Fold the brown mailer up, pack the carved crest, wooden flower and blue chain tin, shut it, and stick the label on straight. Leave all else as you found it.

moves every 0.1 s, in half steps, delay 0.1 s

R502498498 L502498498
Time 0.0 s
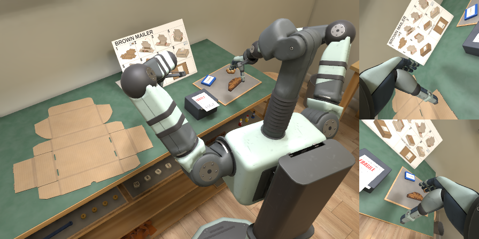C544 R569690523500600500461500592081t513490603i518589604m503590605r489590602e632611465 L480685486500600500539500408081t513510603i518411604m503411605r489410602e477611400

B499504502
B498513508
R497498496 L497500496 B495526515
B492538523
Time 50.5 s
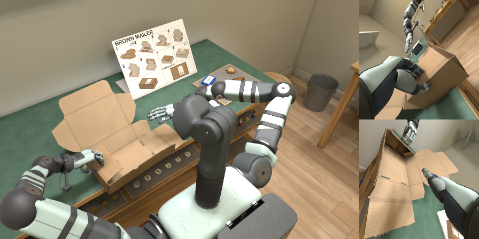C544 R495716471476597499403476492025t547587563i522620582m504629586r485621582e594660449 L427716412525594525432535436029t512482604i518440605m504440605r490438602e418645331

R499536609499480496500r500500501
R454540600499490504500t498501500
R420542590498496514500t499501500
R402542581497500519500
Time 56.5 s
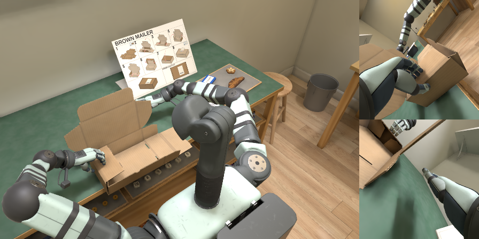C544 R469727495458590487414456474025t547587562i522620582m504629586r485621581e558677463 L428716413523595520425531442032t512482604i518437605m504438605r490438602e418644335

R610492494505508481500
R609488488505508481500e581454474 Li499504500
R603480473505508477500 Li499505499
R592470454504510473500 Lm499495503
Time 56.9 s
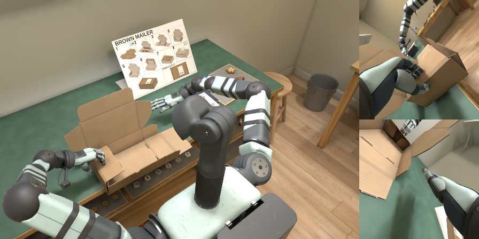C544 R492725494470595494407469479025t547587562i522620582m504629586r485621581e576666458 L428716413523595520425531442032t512482604i518438606m504439605r490438602e418644335

R573458431504514469500
R556450411503516467500 Li500503500
R528454401504512469500
R503460396502510471500 Li501500500
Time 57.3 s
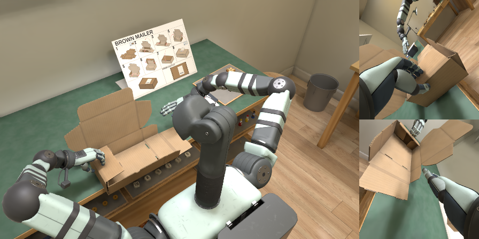C544 R507717478490599499401490488025t547587562i522620582m504629586r485621581e591653447 L428716413523595520425531442030t512482604i517441605m503438605r490438602e418644335

R483466395502508473500 Li501500500
R473470395501508476500 Li501499500m500495502
R469470393501506478500e462456475
R466470392501506478500e460470488 Li500499500
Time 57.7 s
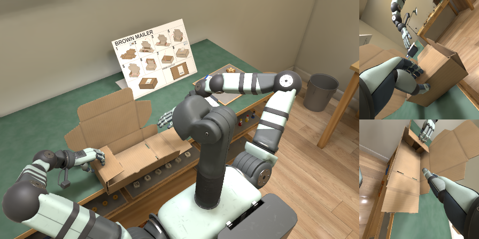C544 R505710456508600500401508494025t547587562i522620582m504629586r485621581e589640438 L428716413523595520425531442031t512483604i518440605m503438606r490438602e418644335

R466472392501508478500e451474497 Li500499500
R469474399499506480500e445476498 Lm500496502
R483484436500504486500e462486499 Li500498501
R495494479e484496502
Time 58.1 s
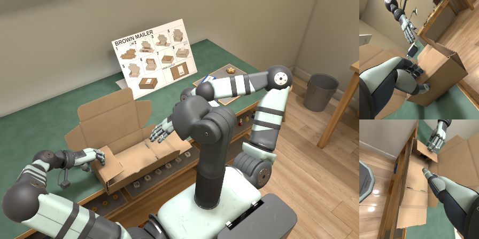C544 R498704435523597501403523499025t547587562i522620582m504629586r485621581e580634435 L428716413523595520425531442032t512483604i518440605m503437606r490438602e418644335

R502498500498500500500e498500502 Lm500497502
Lm500498501
Li500498500
R500500500 Lm500498501
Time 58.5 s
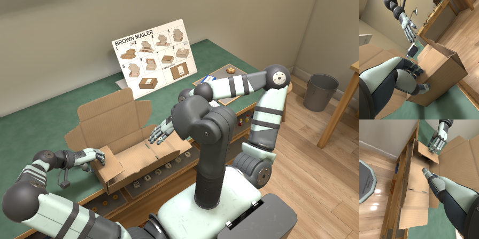C544 R498704434524597500403524499025t547587562i522620582m504629586r485621581e578634435 L428716413523595520425531442032t512483604i518439605m503437606r490438602e418644335

hold
R500500500 Lm500499501
R498498500
Li500498500m500500501
hold
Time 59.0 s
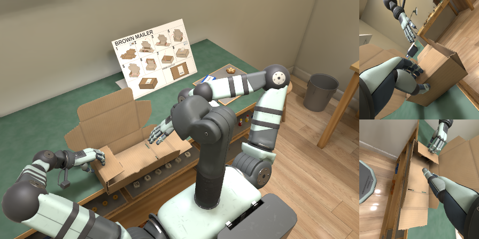C544 R498703434524597500403524499025t547587562i522620582m504629586r485621581e578633435 L428716413523595520425531442032t512483604i518439605m503437605r490438602e418644335

R502500502 Li500497500m500501501
hold
hold
Rt501499501 Li500501500
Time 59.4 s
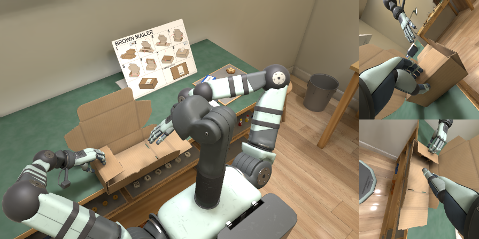C544 R498703434524597500403524499025t547587562i522620582m504629586r485621581e578633435 L428716413523595520425531442033t512483604i518437605m503438605r490438602e418644335

Rt516487506i499498502m500498501r500500501 Li500502500
Rt525461519i497494505m500494504r501498502
Rt513432531i496492507m500490504r503494504 Lm500500502
Rt480412530i497492506m500486503r504493504
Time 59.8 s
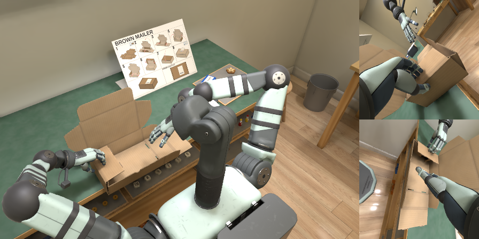C544 R498703434524597500403524499040t566568572i520617585m504625589r485620583e578633435 L428716413523595520425531442032t512482604i518438605m503438605r490438602e418644335

Rt445416514m500490501r503492504
Rt450442499r502495502
Rt467469490m500497500
Rt487487491 Lm500500502
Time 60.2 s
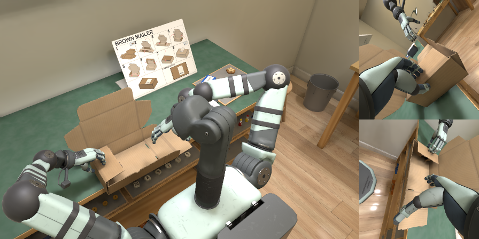C544 R498703434524597500403524499081t521477596i518611589m504613591r489611588e578633435 L428716413523595520425531442032t512482604i518438605m503438605r490438602e418644335

hold
R497502496500504502500t497499499i499498502m500497502r500498502
R480508485503520504500t499504504i499494505m500494505r500495504
R460514473503536508500t499508507i500491507m500491507r500491507
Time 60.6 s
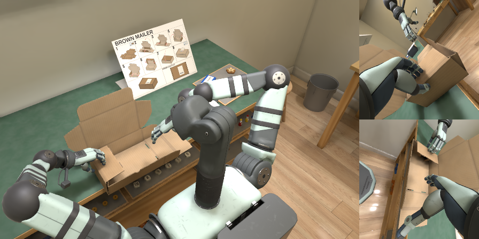C544 R497704434523597500403523502081t513470590i518610590m504610592r489610588e577633436 L428716413523595520425531442032t512482604i518438605m503438605r490438602e418644335

R447518467503546510500t500510508i500489508m500489508r500489508
R443518466504548512500t500509506i500494504m500494504r500490507
R443518468504548512500i500495504m500494504r500495503
R443518470504548512500t500504502i500496503r500497502
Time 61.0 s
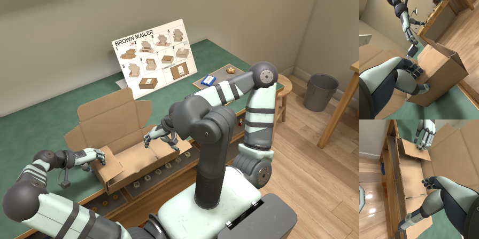C544 R486707427516599496407516534081t513480598i518599598m504600600r490599597e566629432 L428716413523595520425531442032t512482604i518438605m503438605r490438602e418644335

R443522472504546512500t500501500i500496502m500497501
R446526473503544510500t500495496m500499500r500500501
R457540480503532508500t500497498m500499500r500499501 Lm501500501
R472554488503518506500t500502501
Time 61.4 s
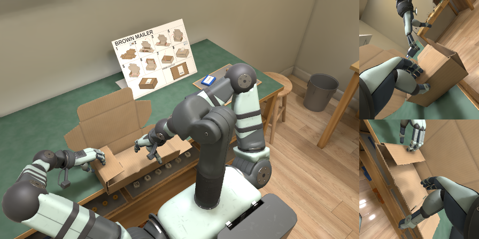C544 R473712421507600495422508562081t513480598i518595600m504596601r490598598e547624423 L428716413523595521425531442032t512482604i518438605m503438606r490438602e418644335

R485566494500508502500t500510505i500495502m500498501e436526505
R492570497t500500501i500501500m500500501e441532514 Lm500501501
R494570499t500501500i500501500
R496564499t500507502i500498501m500498501
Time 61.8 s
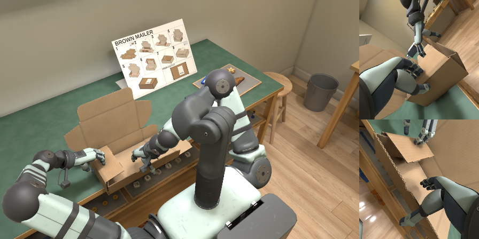C544 R469727420506600495426507566081t513484600i518594601m504596602r490597599e533629422 L428716413523595520425531442032t512482604i518439605m504438605r490438602e418644335

R500552498t500500499i500501500m499500500
R500540500t500499500i500499501m500498501r500497501
R497524507t500496499i500497502m500496503r500494503 L504508499498500500500m500501501
R495518509i500493504m500497504r500493503
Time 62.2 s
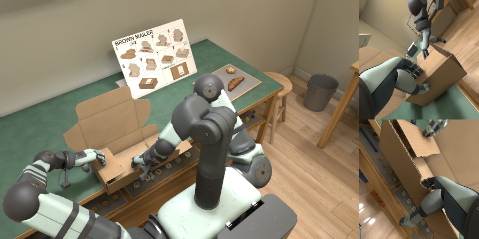C544 R468735420504600497425504566081t513484600i518594601m503593601r490595599e525634423 L428717412523595520425530442032t512482604i518438605m503438606r490438602e418644335

R490518514i500491504m500494504r500491502 Lm500501500
R490520516i500490503m500494503r500490501
R493522511i500495501m500495502r500494501 L498504500
Ri500497500r500496500 L496504499
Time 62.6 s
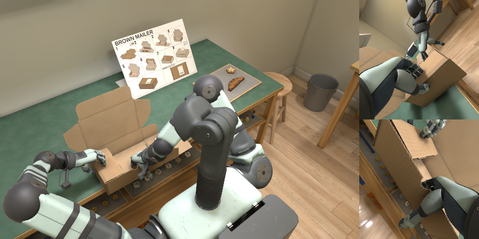C544 R466734422502600499425503566081t512483600i517584606m504581604r490584602e524634423 L428717412523595520425530442031t512482604i518438605m503439605r490438602e418645336

Rt500508503i500498501m500497502r500496500 L494504499
Rt500509503m500496502r500494500 L494504499
hold
Rt500505501
